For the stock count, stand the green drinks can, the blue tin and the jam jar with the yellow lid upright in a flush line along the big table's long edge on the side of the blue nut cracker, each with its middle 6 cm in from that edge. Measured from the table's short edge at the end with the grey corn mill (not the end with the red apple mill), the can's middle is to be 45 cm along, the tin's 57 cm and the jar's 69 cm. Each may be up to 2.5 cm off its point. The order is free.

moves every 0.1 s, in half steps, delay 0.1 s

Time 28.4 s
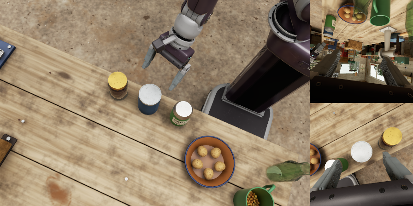C570 R517676339469588463424500565094e550558361 L623654271414550495503495400094e675557278

done
